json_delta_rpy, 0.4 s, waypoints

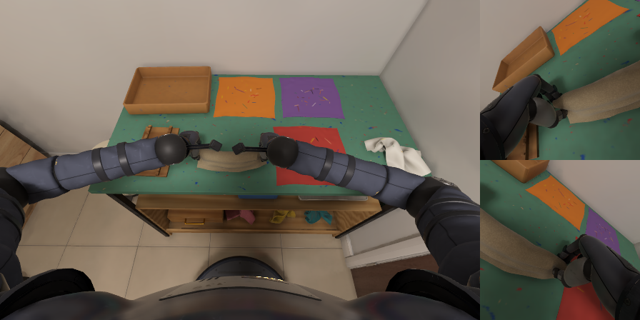R 497 -76 819, 3 5 -100, 100 -4 3, 2, tips 15 38 123, 21 55 125, 4 56 125, -12 51 122, -28 52 109. L 504 142 819, 3 -5 -100, -100 -6 -3, 5, tips 15 -38 123, 21 -55 125, 4 -59 125, -12 -53 121, -27 -55 109. Base. Head 0 58. Camera 119 0 1403, 53 0 -85, 0 -100 0

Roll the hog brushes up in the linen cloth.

{"right": {"position": {"x": 3.2, "y": 0.2, "z": 12.3}, "rotation": {"roll": 0.0, "pitch": -7.2, "yaw": 0.0}, "grip": 0.00, "thumb": {"thumb_x": 0.0, "thumb_y": 3.0, "thumb_z": 0.0}, "index": {"index_x": 0.1, "index_y": -2.9, "index_z": -0.2}, "middle": {"middle_x": 0.0, "middle_y": -0.2, "middle_z": 0.0}, "ring": {"ring_x": 0.0, "ring_y": -0.1, "ring_z": 0.0}, "little": {"little_x": 0.1, "little_y": 0.0, "little_z": 0.0}}, "left": {"position": {"x": 3.4, "y": 0.2, "z": 13.4}, "rotation": {"roll": 0.0, "pitch": -7.5, "yaw": 0.0}, "grip": 0.02, "thumb": {"thumb_x": -0.2, "thumb_y": -1.2, "thumb_z": -0.9}, "index": {"index_x": -0.1, "index_y": 1.4, "index_z": -0.5}, "middle": {"middle_x": 0.0, "middle_y": 0.0, "middle_z": -0.1}, "ring": {"ring_x": 0.0, "ring_y": -0.8, "ring_z": 0.0}, "little": {"little_x": 0.2, "little_y": -0.9, "little_z": 0.0}}, "head": {"pan": 0.1, "tilt": 0.0}}
